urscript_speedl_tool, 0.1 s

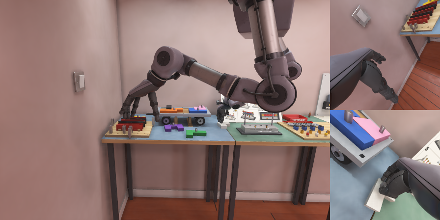R 378 393 1259, 0 100 0, -9 0 100, 17, tips 15 31 125, 22 64 125, 5 63 125, -11 40 66, -27 37 60. L -78 193 668, -3 100 -9, 87 -2 -49, 96, tips 15 12 123, 26 -105 124, 5 -106 125, -16 -106 122, -40 -102 103. Base. Camera 415, 0 24 97, 100 0 0

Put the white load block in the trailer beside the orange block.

speedl(in_tool([0.000, 0.000, 0.000, 0.00, 0.00, 0.00]), a=5) # right
rq_move(233) # right
set_thumb([0.000, 0.027, 0.001]) # right
set_index([-0.002, -0.025, 0.001]) # right
set_middle([0.000, -0.023, 0.001]) # right
set_ring([0.000, 0.000, 0.000]) # right
set_little([0.000, 0.000, 0.000]) # right
speedl(in_tool([0.000, 0.000, 0.000, 0.00, 0.00, 0.00]), a=5) # left
rq_move(0) # left
set_thumb([0.000, 0.000, 0.000]) # left
set_index([0.000, 0.000, 0.000]) # left
set_middle([0.000, 0.000, 0.000]) # left
set_ring([0.000, 0.000, 0.000]) # left
set_little([0.000, 0.000, 0.000]) # left
set_base([0.000, 0.000, 0.00])
